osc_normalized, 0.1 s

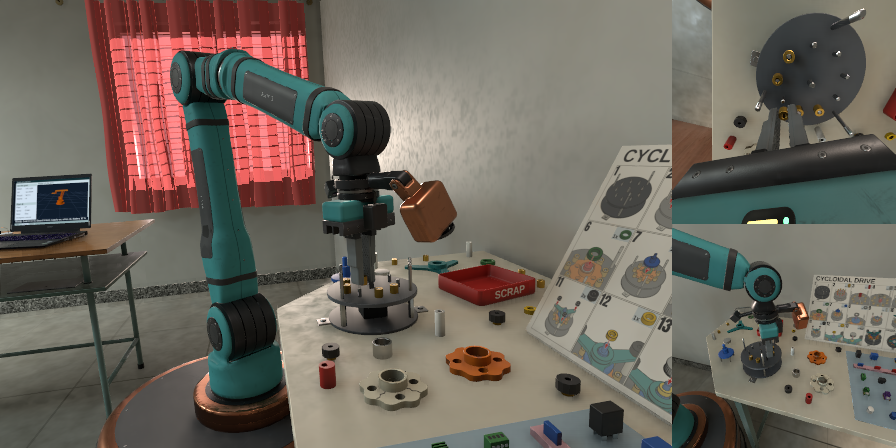R 402 -280 89, 1 -1 -100, 62 78 0, 13. Camera 491 -923 282, -19 97 -17, 98 18 -6

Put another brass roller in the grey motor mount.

[-0.002, 0.005, -0.003, 0.000, 0.000, 0.000, 1.00]
